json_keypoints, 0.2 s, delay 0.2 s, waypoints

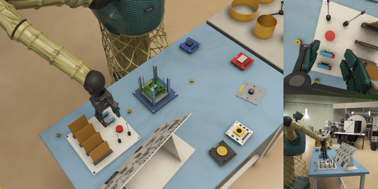R 613 -450 964, 13 3 -99, 18 -98 0, 62. Base. Camera 1289 -560 2056, -53 22 -82, 49 87 -8
{"arm": {"points": [597.4, -453.3, 1083.1, 605.5, -409.9, 964.3, 620.0, -490.4, 964.0]}, "base": [0.0, 0.0, 0.000]}

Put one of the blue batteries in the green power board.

{"arm": {"points": [598.2, -452.5, 1079.2, 605.3, -409.9, 960.0, 620.2, -490.3, 960.2]}, "base": [-0.1, 0.0, -0.001]}
